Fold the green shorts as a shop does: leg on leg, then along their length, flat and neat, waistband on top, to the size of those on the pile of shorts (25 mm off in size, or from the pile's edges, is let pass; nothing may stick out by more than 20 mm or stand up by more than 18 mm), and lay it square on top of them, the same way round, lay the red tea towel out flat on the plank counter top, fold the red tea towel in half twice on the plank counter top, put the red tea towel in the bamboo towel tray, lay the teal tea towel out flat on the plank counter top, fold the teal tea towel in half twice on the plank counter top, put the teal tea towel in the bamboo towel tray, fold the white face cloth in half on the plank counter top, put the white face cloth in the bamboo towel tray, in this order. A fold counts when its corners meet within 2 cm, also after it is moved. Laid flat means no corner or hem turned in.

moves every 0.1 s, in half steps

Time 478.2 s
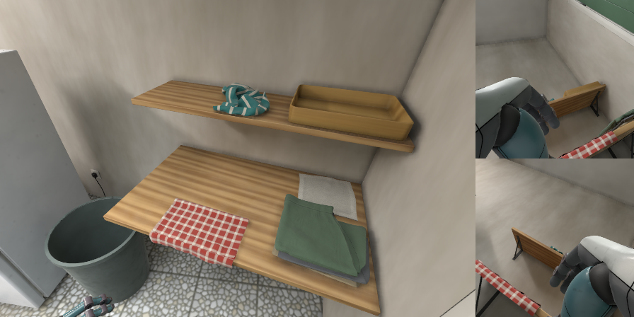C535 R488680287505539592487409540049t521524653i530593655m506593655e526604154 L412682316574530561477595481049t521476653i530407654m506407655e307648195

R490486525483516476500t500499500i500501500 L504500530t500501500e478514540
R490486525483516474500t500499500 L504500530500498500500t500502500i500499500m500499500e478512540
R490486527483516474500 L506498530499496498500e480512539
R490488527485518476500t500499500i500501500m500501500 L504500528i500499500m500499500e482512538
R491490529485518476500t500499500 L504502528502498499500e494512532
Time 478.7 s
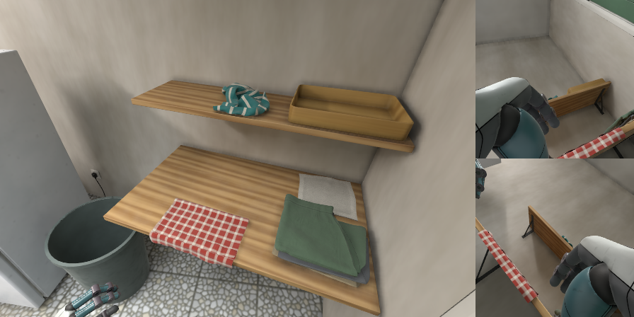C535 R487677293529548583475420555051t521523653i530594655m506594655e519607148 L413682324573529562478596481052t521478653i530406654m506406655e301651205

R493490528485516476500t500499500 L504500530502496499500t500501500i500499500m500499500e506512523
R493492528483516476500t500499500 L506500530e512512517
R493494530483516476500t500499500i500501499m500501499 L506500530i500499500m500499500
R493492530483516476500t500499500 L504500530500498500500
R494492532485516476500t500499500i500501500m500501500 L502500531502496499500t500501500i500499500m500499500
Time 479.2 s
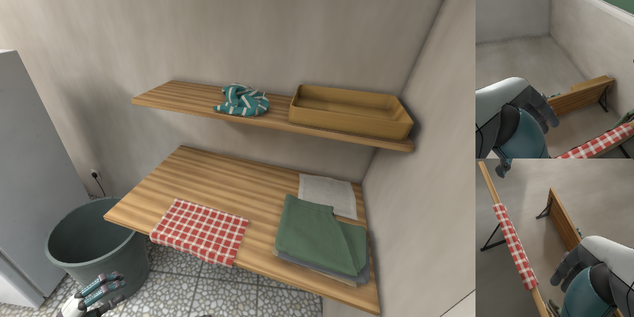C535 R486675300551551569468436570053t521521653i530595654m506595654e498621141 L414682332571528564479596481053t521479653i530405654m505405655e304654211

R496496531485516476500t500498500i500501500m500501500 L504500530
R497496533484516474500i500501500m500501500 L504500530500496500500t500502500i500499500m500499500
R499498532483516474500i500501500m500501500 L506500530
R499500532484516478500t501499500i500501500m500501500 L505502528500498500500i500499500m500499500
R498500530490510484500 L504500530502498499500
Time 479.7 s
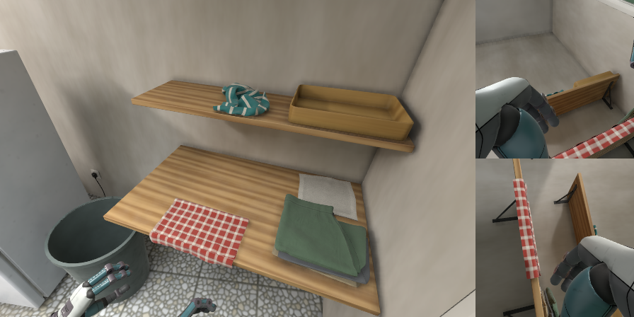C535 R487674307569547555468452581056t521520653i530596654m506596654e476637145 L415683339570528566480596481056t521480653i530404654m505404655e307657215

R502500529t500499500i500502500m500501500 L504500530t501501500i500498500m500499500
R505500528506496506500t500499500m500501500 L506500530500496500500
R510500528515488518500t500498500m500502500 L506500530t500501500m500499500
R510502528519484523500m500501500 L505500528t500501500
R510504528519484525500i500501500m500501500 L504500528502498499500t500502500i500499500m500499500
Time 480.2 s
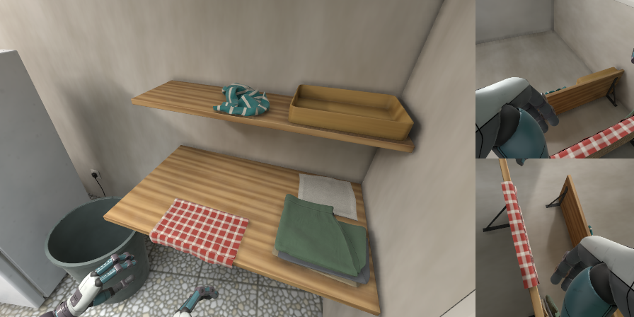C535 R488675316561548563468442575060t521518653i530598654m506598654e477640150 L417683347569527567481596481059t521482653i530402654m505402655e310660221

R510506528519484525500 L504500530502496499500
R511504530519484523500t500499500i500501500m500501500 L505500532m500499500
R513506531519484523500 L504502530500498500500i500499500m500499500
R514508533519484525500t500498500i500501500m500501500 L504500530499496498500t500501500m500498500
R512510534519484525500t500499500m500501500 L504500530
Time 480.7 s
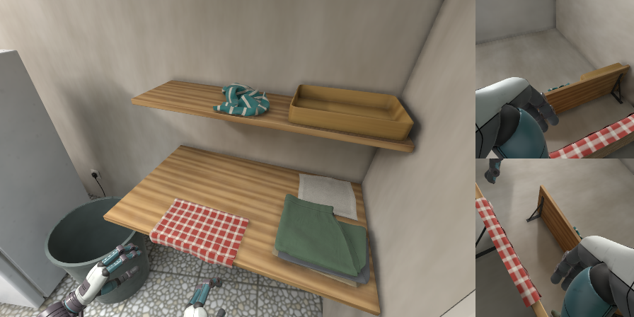C535 R490676325541547578473424559062t521517653i530599654m506599654e495637158 L418683355567526570482597481062t521483653i530401654m505400655e314662226

R512510534519484525500t500499500i500502500m500501500 L506500530500498500500t500501500i500499500
R512512534519484523500t500499500m500501500 L504500530500498500500t500501500
R513512536519484523500m500502500 L504500530500496500500t500502500i500498500m500499500
R514514535517484526500t500499500m500501500 L504500530
R515514537517484526500t500498500i500501500m500501500 L504500530502498499500
